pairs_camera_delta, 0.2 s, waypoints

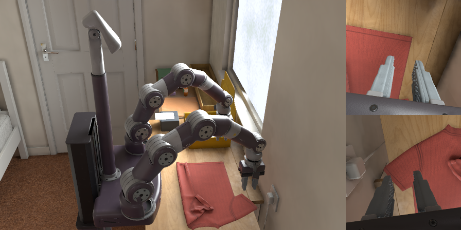R 319 298 1507, 0 86 52, -99 7 -12, 33. L 247 115 1827, 0 86 52, 100 -4 6, 31. Base. Camera 1209, 0 -86 -51

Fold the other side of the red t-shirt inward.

R: position x=+5 y=+13 z=+62 rotation rx=+0.1 ry=+10.6 rz=+6.1 | L: position x=+3 y=+47 z=+22 rotation rx=-0.1 ry=-0.1 rz=+0.2 grip=-3 | base forward=+1 left=+0 turn_left=+0.0
